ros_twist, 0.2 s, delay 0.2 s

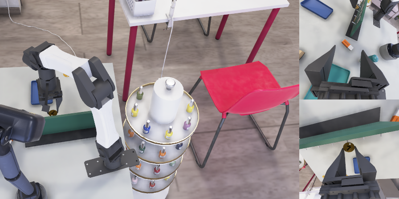R 285 -133 893, -10 0 -99, 11 99 -1, 31. L 276 101 901, -5 -83 -56, -98 -6 18, 75. Camera -519 -63 2046, 52 -30 -80, -35 -93 13

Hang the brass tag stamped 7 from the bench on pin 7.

right_twist: {linear: {x: 0.007, y: 0.005, z: -0.039}, angular: {x: 0.00, y: 0.03, z: 0.03}}
right_gripper: {position: 0.028}
left_twist: {linear: {x: 0.000, y: 0.000, z: 0.000}, angular: {x: 0.00, y: 0.00, z: 0.00}}
left_gripper: {position: 0.075}
